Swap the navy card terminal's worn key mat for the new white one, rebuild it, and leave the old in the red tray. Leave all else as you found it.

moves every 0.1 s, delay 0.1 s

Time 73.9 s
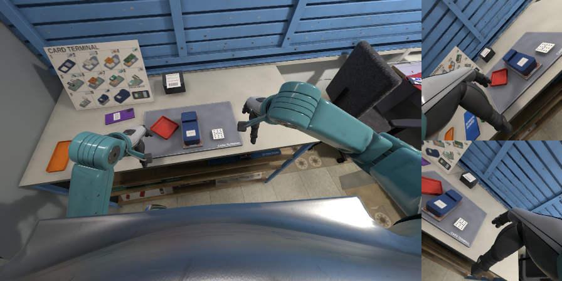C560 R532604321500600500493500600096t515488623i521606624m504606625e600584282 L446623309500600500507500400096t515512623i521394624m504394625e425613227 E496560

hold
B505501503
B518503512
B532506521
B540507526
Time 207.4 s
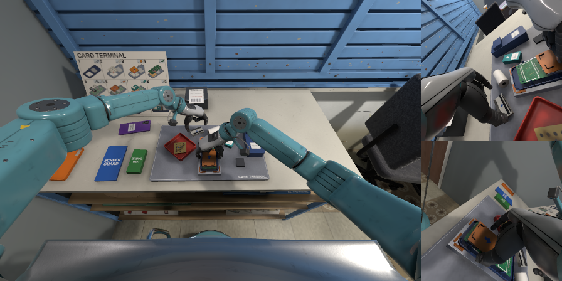C554 R500639325498600500400498499044t515506624i515587626m507543573e577595280 L485637363501600501410501456046t516495625i515412625m506457574e424564300 E500554

R524489526500512500500
R532495534500516500500
R534498537500518500500
R535502537500518499500
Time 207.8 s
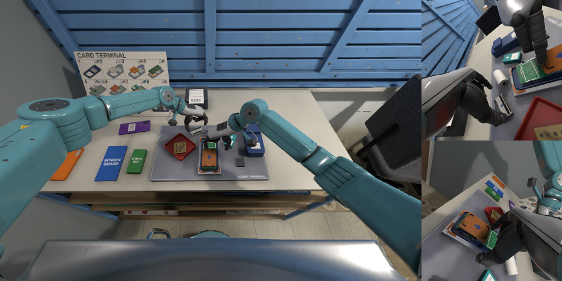C554 R509634335498600500401498515044t515506624i515587626m507543574e581593282 L485637363501600501410501456046t516495625i515412625m506457574e424564300 E500554

R534507535500517499500
R527512528501514500500
R515516516501508500500
R506514506
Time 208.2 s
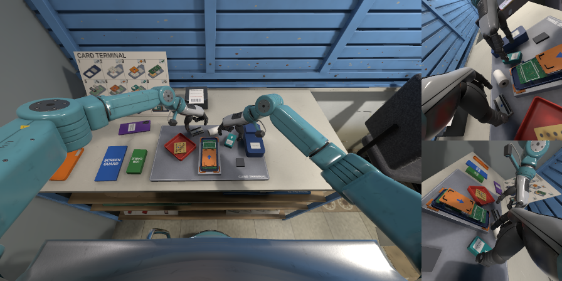C554 R522636349498600500408499538044t515506624i515587626m507543574e584591282 L485637363501600501410501456046t516495625i515412625m506457574e424564300 E500554

R501508502500501500500
R500504501
hold
hold
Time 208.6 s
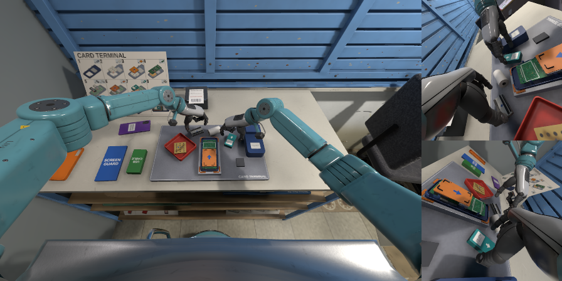C554 R524640351498600500409498541044t515506624i515587626m507543574e583592282 L485637363501600501410501456046t516495625i515412625m506457574e424564300 E500554

hold
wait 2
R500506500t500505500i500496500
R500512500
R500513499t500505500i500496500
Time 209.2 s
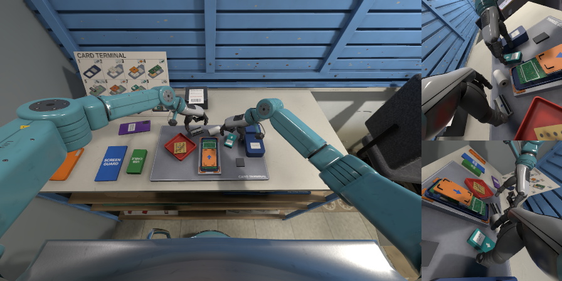C554 R524641351498600500409498541043t515507624i515586626m507543574e583592282 L485637363501600501410501456046t516495625i515412625m506457574e424564300 E500554

R500510500501500499500t499500500i500500499
R499507500t500503500i500497500m500500498
R499504500500500500500t500501500i500498500m500501500
R500502499i500497500
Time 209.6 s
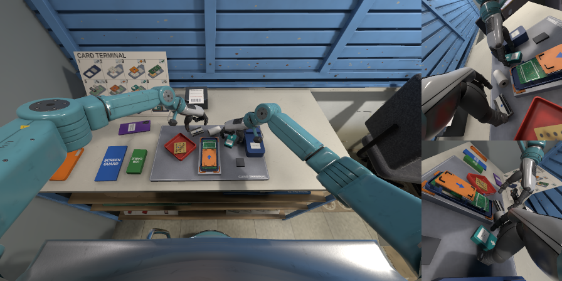C554 R524646351499600501409499541037t515511624i515583625m507543574e582593281 L485637363501600501410501456046t516495625i515412625m506457574e424564300 E500554

Rt500502500i500496500m500500499
Rt500501500i500498500m499500500
Rt500503500i500497500m500500499
Rt500501500i500502500m500500501
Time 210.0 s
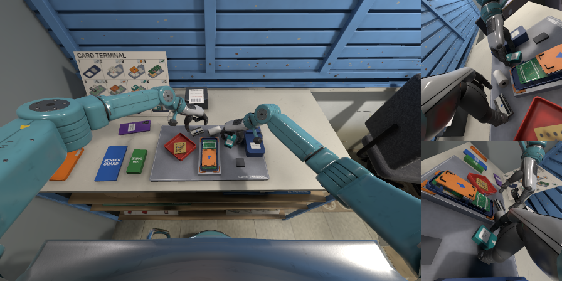C554 R524646351499600501409499541033t515513624i515578625m506544573e582593281 L485637363501600501410501456046t516495625i515412625m506457574e424564300 E500554

hold
Rt500499500
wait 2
Rt500506500i500494500
Rt500512500i500489500
Rt500512500i500488500
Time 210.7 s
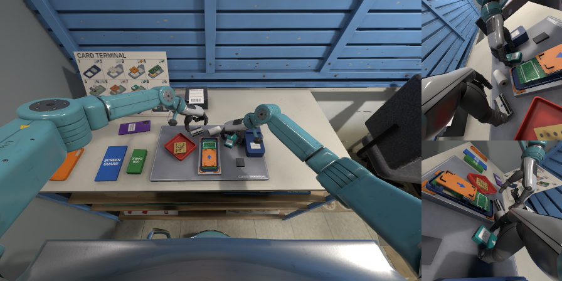C554 R524646351499600501409499541030t515516624i515577625m506544574e582593281 L485637363501600500410501456046t516495625i515412625m506457574e424564300 E500554

Rt500502500i500498500
Rt501504499i501495499m500500498
Rt501508498i501491498m500500497
R500497500t501509498m500500497
R500490500t501510498i501490498m500500497
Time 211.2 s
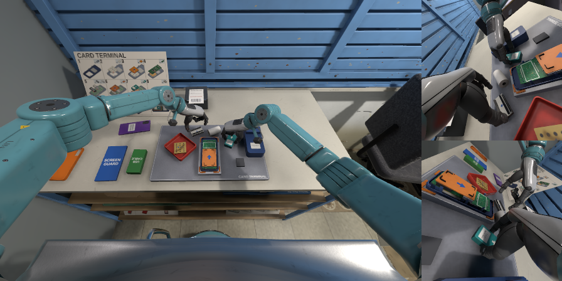C554 R524646351499600501409499541019t515523624i516571625m506544572e582593281 L485637363501600500410501456046t516495625i515412625m506457574e424564300 E500554

R497480497500498500500t500510498m500500497
R492472492500496500500m500500497e508492504
R485472484500492500500m500500497
R477478475500488500500
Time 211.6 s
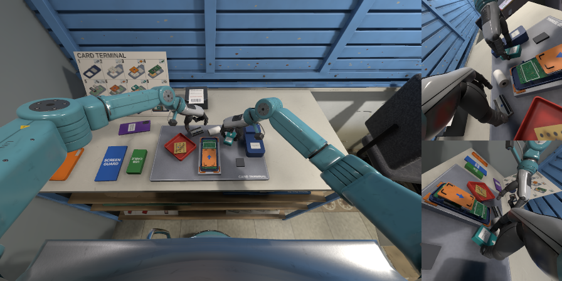C554 R522637348499600501407499537019t515523624i516571625m506544568e584591282 L485637363501600500410501456046t516495625i515412625m506457574e424564300 E500554

R470486467500485500500m500500497
R468491465499484500500
R468494465499484500500m500500497
R469495467499484500500
